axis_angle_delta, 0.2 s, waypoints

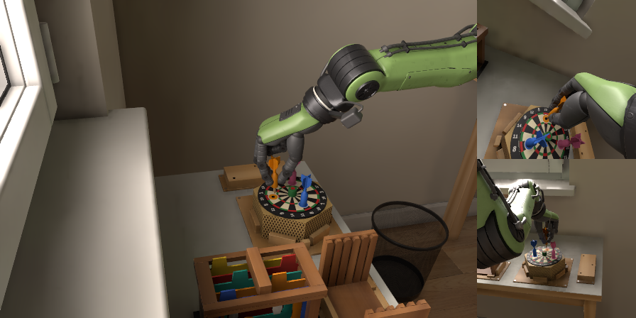R 424 -320 860, 0 0 -100, 89 -46 0, 1, tips 16 39 124, 24 58 126, 6 53 125, -10 44 56. Base. Camera 686 269 1295, -26 -81 -53, -95 30 2

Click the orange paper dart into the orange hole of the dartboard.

position: -0.1 0.1 -0.1; rotation: -0.14 0.17 -0.98 0.5; gripper: 0.0; thumb: 0.0 1.2 -0.4; index: -0.2 -1.1 -0.4; middle: 0.0 -0.3 -0.1; ring: 0.0 0.0 0.0
base: 0.0 0.0 0.0
